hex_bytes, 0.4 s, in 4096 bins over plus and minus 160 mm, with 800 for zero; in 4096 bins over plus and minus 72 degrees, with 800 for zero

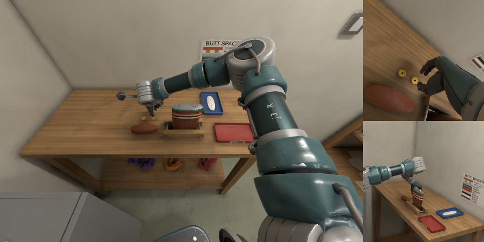R -138 485 491, -1 100 1, -4 -1 100, 26, tips 16 29 123, 23 70 125, 6 71 125, -10 41 64, -21 39 58. Base. Head -18 48. Camera 1365, 1 75 66, 100 -1 0

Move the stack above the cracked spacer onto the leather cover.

7F97FE7D8800800800A377F073D82180A8408178008278138008038378017FA824800800800800800
